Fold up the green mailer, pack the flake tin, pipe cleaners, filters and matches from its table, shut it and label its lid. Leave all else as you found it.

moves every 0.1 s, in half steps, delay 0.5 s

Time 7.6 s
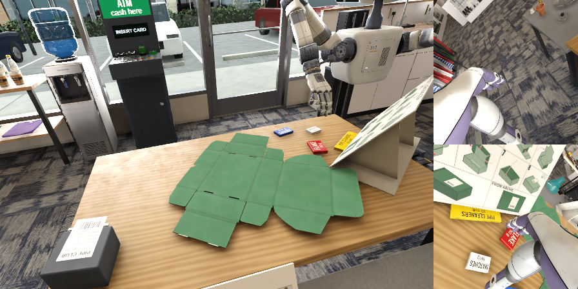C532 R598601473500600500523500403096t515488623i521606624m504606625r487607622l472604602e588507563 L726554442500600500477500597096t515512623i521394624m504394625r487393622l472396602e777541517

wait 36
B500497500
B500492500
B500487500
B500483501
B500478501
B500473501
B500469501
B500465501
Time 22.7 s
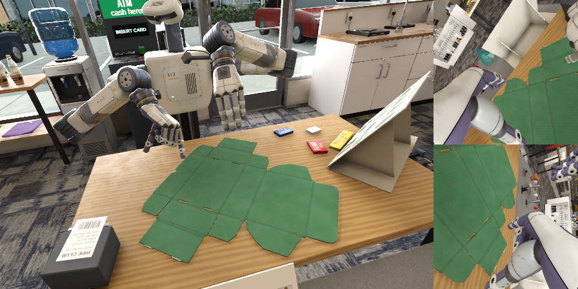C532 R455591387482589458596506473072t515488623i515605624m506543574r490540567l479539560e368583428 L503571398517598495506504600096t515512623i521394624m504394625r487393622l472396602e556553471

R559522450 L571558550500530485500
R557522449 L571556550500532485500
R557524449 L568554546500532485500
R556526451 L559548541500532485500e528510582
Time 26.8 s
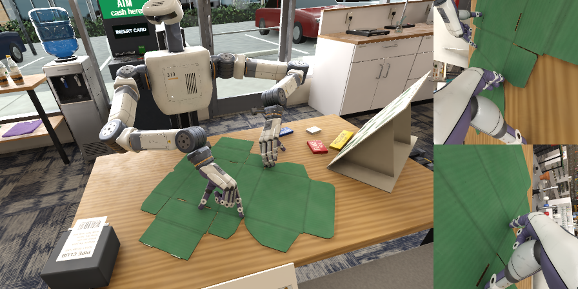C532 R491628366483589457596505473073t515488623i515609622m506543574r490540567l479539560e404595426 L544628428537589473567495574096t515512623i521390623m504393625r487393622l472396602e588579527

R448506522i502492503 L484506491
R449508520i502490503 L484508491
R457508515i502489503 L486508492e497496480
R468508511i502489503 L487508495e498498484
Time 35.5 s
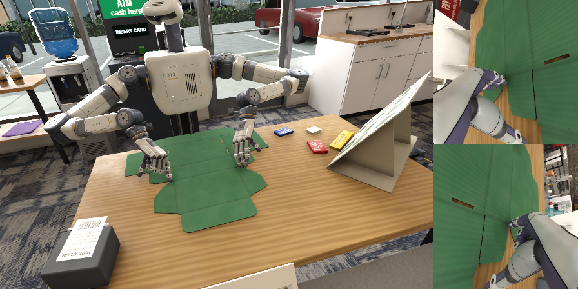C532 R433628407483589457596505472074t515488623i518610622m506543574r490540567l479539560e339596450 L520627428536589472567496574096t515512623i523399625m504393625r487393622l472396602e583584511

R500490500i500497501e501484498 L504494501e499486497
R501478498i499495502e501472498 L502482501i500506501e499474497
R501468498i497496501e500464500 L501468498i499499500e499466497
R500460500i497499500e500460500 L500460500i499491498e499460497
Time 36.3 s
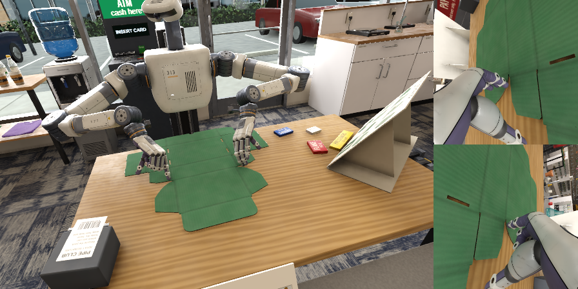C532 R433624407483589458596506473072t515488623i518606624m506543574r490540567l479539560e338592450 L520624429537589474567494574096t515512623i522407627m504393625r487393622l472396602e583581510

R500456500e500454500 L500456500e500456500
R500456500e500456500 L500454500e500456500
R500456500e500456500 L500456500e500456500
R500456500e500456500 L500456500e500456500
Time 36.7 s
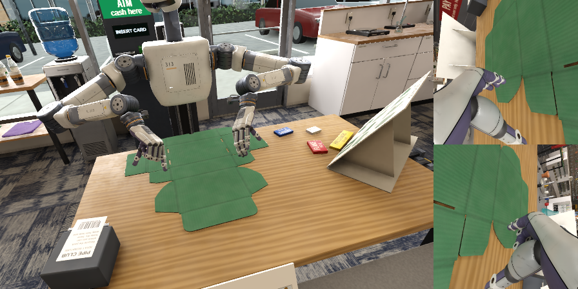C532 R432614407483589458596506473071t515488623i516603625m506543574r490540567l479539560e338583450 L521613429537589474567494574096t515512623i521395625m504393625r487393622l472396602e583571510

R500458500e500456500 L500458500e500456500
R500458500e500456500 L500458500e500456500
R500456500e500456500 L500456500e500456500
R500456500e500456500 L500456500e500456500
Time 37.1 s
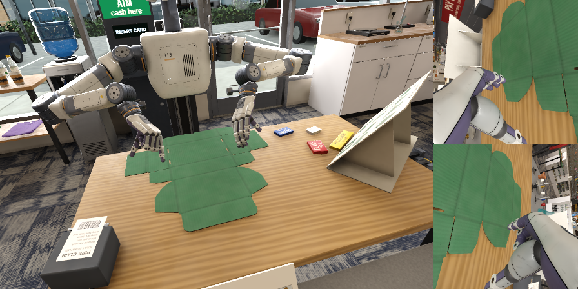C532 R432604407482589458596506473071t515488623i516603625m506543574r490540567l479539560e338574450 L520604429537589474567494574096t515512623i521394624m504393625r487393622l472396602e583562510

R500458500e500458500 L500458500e500458500
R500460500e500460500 L500460500e500460500
R500460500e500460500 L500460500e500460500
R500462500e499460502 L500462500e500460500
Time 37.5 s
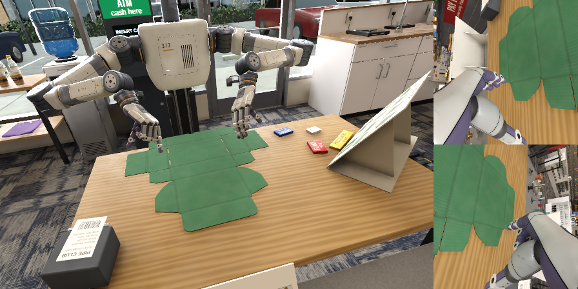C532 R432595407482589458596506473071t515488623i516603625m506543574r490540567l479539560e338564450 L520595429537589474567494574096t515512623i521394624m504393625r487393622l472396602e583553510

R500458500e500458500 L500458500e500458500
R500456500e500458500 L500456500e500458500
R500458500e500458500 L500458500e500458500
R500464500e499460502 L500464500e500460500
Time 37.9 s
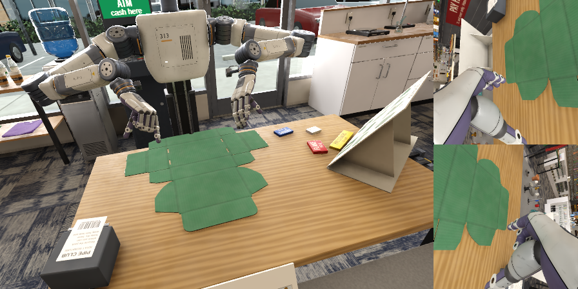C532 R432586407482589458596506473071t515488623i516603625m506543574r490540567l479539560e338555450 L520585429537589474567494574096t515512623i521394624m504393625r487393622l472396602e583544510

R500474500e499462504 L500474500e499464502
R500484500e499476502 L500484500e499476502
hold
hold
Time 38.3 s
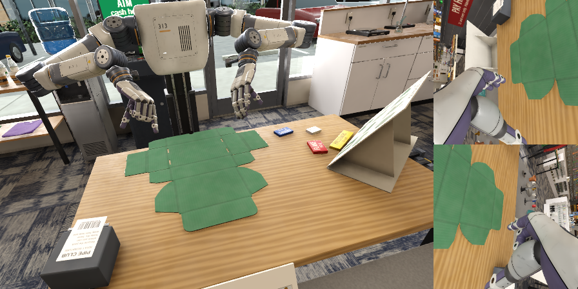C532 R432577407482589458596506473071t515488623i516603625m506543574r490540567l479539560e338546450 L520576429537589474567494574096t515512623i521394624m504393625r487393622l472396602e583535510

hold
hold
hold
R499512502503496499500t500506502i499493501 L493512506503504503500
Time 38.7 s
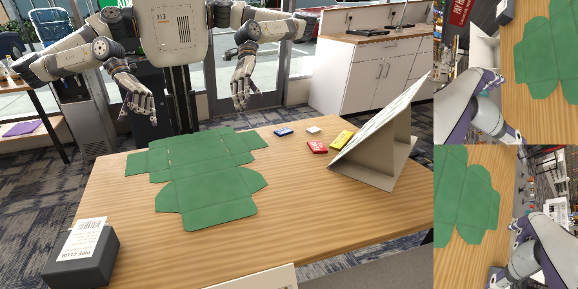C532 R432572407483589458596506473071t515488623i516603625m506543574r490540567l479539560e338539450 L520572429537589474567494574096t515512623i521394624m504393625r487393622l472396602e583527510

R499530502508490497500t500512502i499488501 L486530514507510505500
R497546503513486494500i500489500 L477546519510514508500
R497556503516482493500t500511500i500494499 L472554521513516512500
R497560503517482494500t500508495i500493490 L471558525513518512500
R497560503517482494500t500509491i501489483 L471558525513520512500
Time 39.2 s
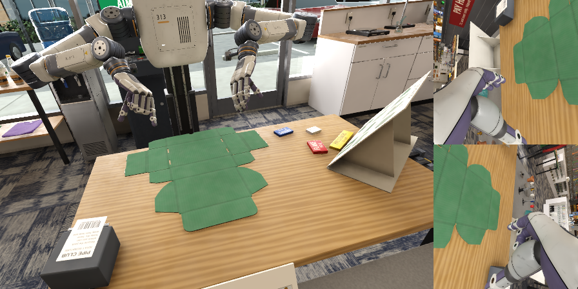C532 R432572407482589458596506473071t515488623i516603625m506543574r490540567l479539560e338539450 L520572429537589474567494574096t515512623i521394624m504393625r487393622l472396602e583527510

R497560503517482494500t500511484i501490483 L471560525513520512500
R499560504516482493500t501510485i500498492 L471560523513518512500
R499560504516480493500t500505491i500499497 L471560523512518513500
R499560504517480494500t499501499r500501499 L469560524512518513500
